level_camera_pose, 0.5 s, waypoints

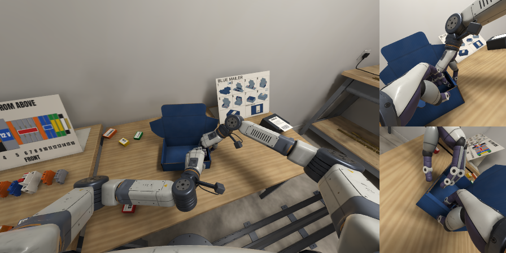R 92 575 379, -3 100 1, -99 -3 -15, 4, tips 16 35 122, 22 55 125, 5 54 123, -12 54 120, -27 54 109. L 64 519 305, 32 83 46, -3 49 -87, 26, tips 15 -26 125, 21 -68 125, 4 -68 125, -12 -68 122, -27 -70 109. Base. Head 0 45. Camera 616, 0 71 71, 100 0 0
R523644345497600501401497485004t500500500i500500500m500500500r500500500l500500500 L516630326532583546497549413026t500500500i500500500m500500500r500500500l500500500 B500500500 E500500

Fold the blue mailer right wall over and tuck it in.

R523645345497600500401497485000t501527488i498479489m500491495l500501500 L521638327535578552498556417026t500500499l500501500
